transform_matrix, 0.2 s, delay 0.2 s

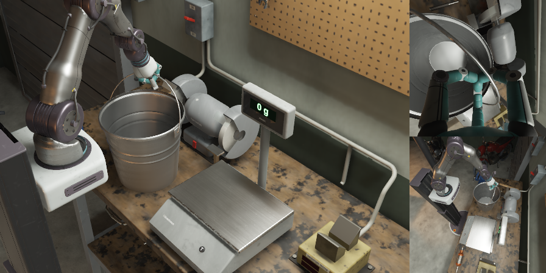R 469 170 338, 42 17 -89, 63 -76 15, 0, tips 0 -7 106, 6 3 106, -5 3 105. Camera -331 -1008 1209, 52 60 -61, 75 -66 -1
matrix: 0.655 0.632 0.415 0.469 0.627 -0.761 0.169 0.170 0.422 0.150 -0.894 0.338; gripper: 0.000; thumb: 0.000 -0.007 0.106; index: 0.006 0.003 0.106; middle: -0.005 0.003 0.105

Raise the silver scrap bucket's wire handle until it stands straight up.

matrix: 0.562 0.619 0.549 0.433 0.606 -0.760 0.236 0.163 0.562 0.200 -0.802 0.360; thumb: 0.000 -0.005 0.112; index: 0.005 0.003 0.112; middle: -0.005 0.003 0.111
